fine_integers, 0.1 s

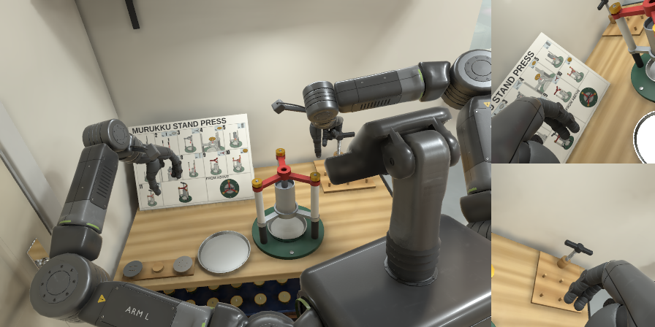R 508 -136 271, 2 -2 -100, 77 -64 3, 38, tips 15 20 125, 24 73 126, 6 73 126, -10 40 66, -21 40 59. L 568 287 271, 0 0 -100, -65 76 0, 59, tips 15 -10 124, 24 -84 125, 7 -84 125, -10 -41 66, -21 -39 60. Base. Camera -173 287 794, 78 -23 -58, -36 -93 -11
50778,-13584,27117,28194,13144,189,3802,1497,2030,12459,2361,7325,12583,646,7337,12563,-979,4006,6587,-2117,3954,5944,56784,28688,27106,10877,-29468,28,5948,1502,-964,12408,2389,-8397,12518,655,-8427,12543,-963,-4056,6599,-2147,-3899,5988,0,0,0

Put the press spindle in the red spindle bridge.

54695,-17161,26220,27948,13176,459,3798,1509,2009,12460,2358,7331,12581,667,7297,12581,-987,4030,6563,-2092,3958,5952,56711,28755,27145,10882,-29476,46,5929,1506,-943,12407,2386,-8416,12519,652,-8446,12546,-965,-4059,6613,-2138,-3885,5998,8,-1,1
